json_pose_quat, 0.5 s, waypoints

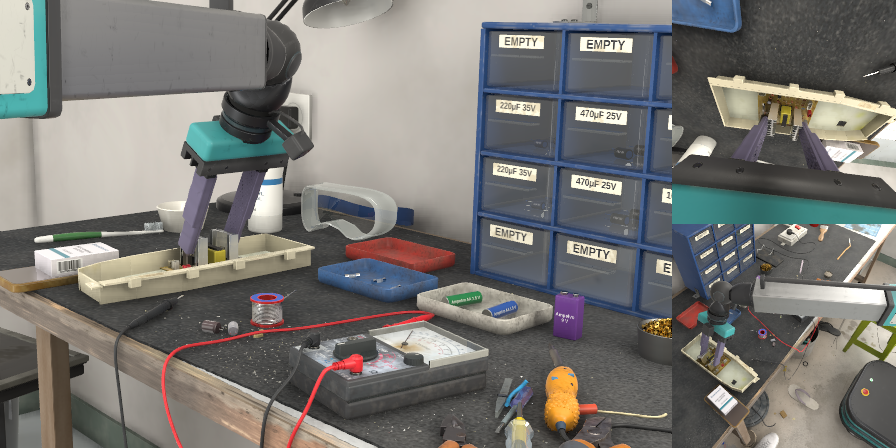R 815 569 44, 0 46 -89, -100 0 0, 56. Camera 113 -454 324, 65 73 -21, 75 -67 1
{"arm": {"position": [0.815, 0.569, 0.044], "rotation": [0.166, -0.686, 0.689, 0.165], "gripper": 0.056}}

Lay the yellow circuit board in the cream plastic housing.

{"arm": {"position": [0.815, 0.568, 0.044], "rotation": [0.164, -0.689, 0.686, 0.165], "gripper": 0.072}}
